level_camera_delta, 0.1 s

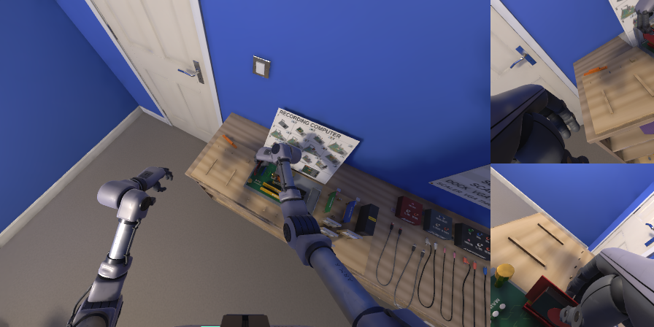R 84 815 366, -6 100 4, -89 -7 45, 6, tips 15 38 124, 22 59 125, 5 58 125, -12 43 56, -28 40 50. L -341 681 213, 0 100 0, -26 0 -96, 32, tips 15 -23 124, 23 -71 125, 5 -70 125, -11 -40 66, -27 -38 59. Base. Head 0 66. Camera 926, 0 91 41, 100 0 0

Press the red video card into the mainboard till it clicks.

R502503504501499500494t507539477i498478490m500479488r500500500l500499501 L500500500t501500500i500500500m500499500r500500500l500500500 B500500500
